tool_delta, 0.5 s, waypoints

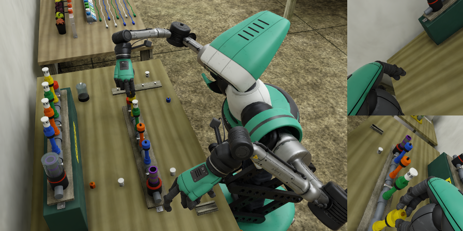R -179 830 1074, 2 100 -5, 10 -6 -99, 10, tips 15 32 124, 24 58 125, 6 56 125, -10 43 56, -22 42 51. L 39 729 494, 0 100 0, 96 0 27, 96, tips 15 12 123, 24 -105 124, 6 -106 125, -10 -40 66, -21 -39 59. Base. Camera 1001, 0 67 75, 100 1 0

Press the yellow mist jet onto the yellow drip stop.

R500498521500500500490t504527489i496485494m500488494r500500500l500500500 L500499500t500500500i499500500m500500500r500500500l500500500 B500500500
